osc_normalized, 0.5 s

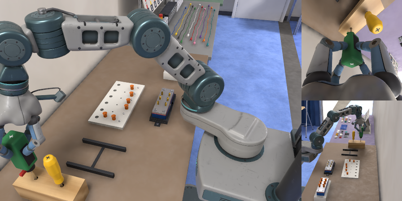R 602 324 216, 17 23 -96, -8 97 21, 36, tips 0 -28 156, 28 0 157, 0 27 157, -27 0 156. Base. Camera 164 562 654, 26 -73 -63, -94 -33 -1

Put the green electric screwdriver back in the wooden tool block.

[-0.003, 0.004, -0.127, -0.003, 0.004, 0.000, 0.73, 0.000, 0.000, 0.000, 0.006, -0.006, 0.000, 0.000, 0.000, 0.000, 0.000, 0.000, 0.000, 0.000, 0.000, 0.000]
